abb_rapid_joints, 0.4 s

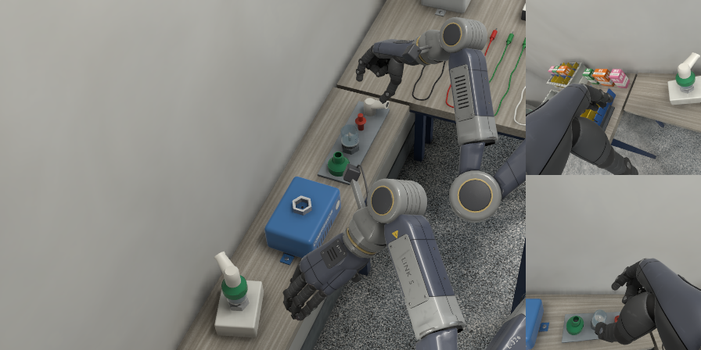R joints -40 68 61 117 -38 -90 -15, 531 -248 245, 36 25 -90, 83 -53 18, 36, tips 16 12 125, 15 82 126, 6 44 74, -10 40 66, -21 39 59. L joints 56 97 -66 110 65 -106 86, 481 270 275, 7 -4 -100, -77 -63 -3, 96, tips 15 12 123, 21 -106 124, 4 -106 125, -13 -107 122, -28 -104 102. Torso joints 584. Base. Camera 185 1020 1497, 29 -59 -75, -94 -33 -11
T_ROB_R: MoveAbsJ [-40.4,68.0,61.2,116.6,-37.6,-90.5,-15.1], vmax, fine, tool0;
T_ROB_R: g_MoveTo 36.2;
T_ROB_R: Set_thumb [15.6,11.6,124.9];
T_ROB_R: Set_index [15.4,81.9,126.0];
T_ROB_R: Set_middle [6.0,43.7,73.7];
T_ROB_R: Set_ring [-9.6,40.3,65.7];
T_ROB_R: Set_little [-21.0,38.9,59.4];
T_ROB_L: MoveAbsJ [56.3,97.1,-66.2,109.8,64.8,-106.0,85.6], vmax, fine, tool0;
T_ROB_L: g_MoveTo 96.0;
T_ROB_L: Set_thumb [15.0,12.0,123.1];
T_ROB_L: Set_index [21.1,-105.6,124.2];
T_ROB_L: Set_middle [4.0,-106.2,125.3];
T_ROB_L: Set_ring [-12.6,-106.9,121.5];
T_ROB_L: Set_little [-28.2,-104.4,102.2];
Set_torso [583.6];
Set_base [0.0,0.0,0.0];

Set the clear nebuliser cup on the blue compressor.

T_ROB_R: MoveAbsJ [-48.1,58.9,73.5,122.4,-29.2,-77.4,-1.4], vmax, fine, tool0;
T_ROB_R: g_MoveTo 47.3;
T_ROB_R: Set_thumb [15.3,4.0,124.5];
T_ROB_R: Set_index [14.7,88.9,126.0];
T_ROB_R: Set_middle [6.0,43.7,73.8];
T_ROB_R: Set_ring [-9.7,40.5,66.3];
T_ROB_R: Set_little [-21.3,38.5,59.9];
T_ROB_L: MoveAbsJ [56.3,97.0,-66.3,109.9,64.7,-106.0,85.7], vmax, fine, tool0;
